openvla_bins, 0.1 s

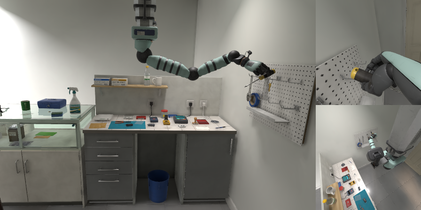R 677 -193 1259, 76 65 8, 3 9 -100, 26, tips 15 25 124, 22 67 125, 5 66 125, -12 43 56, -28 40 51. Base. Camera 1514, 3 -97 -22

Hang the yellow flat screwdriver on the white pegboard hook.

130 128 124 130 130 130 29 128 128 128 128 128 128 128 128 128 128 128 128 128 128 128 128 128 128
